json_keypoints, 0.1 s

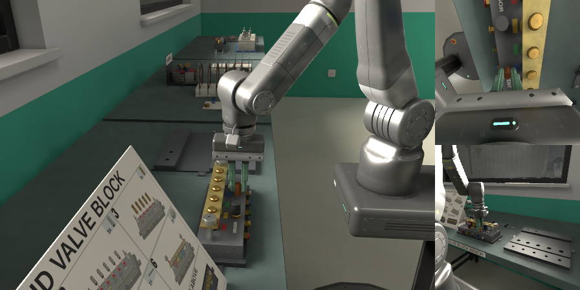R 441 145 889, 0 0 -100, 100 -1 0, 14. Base. Camera 413 902 1316, 9 -91 -40, -100 -9 -1
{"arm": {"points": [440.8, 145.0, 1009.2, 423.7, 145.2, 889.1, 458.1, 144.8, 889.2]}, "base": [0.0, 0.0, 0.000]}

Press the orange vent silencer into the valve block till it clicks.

{"arm": {"points": [441.7, 144.7, 1010.6, 417.1, 145.0, 890.6, 466.6, 144.5, 890.6]}}
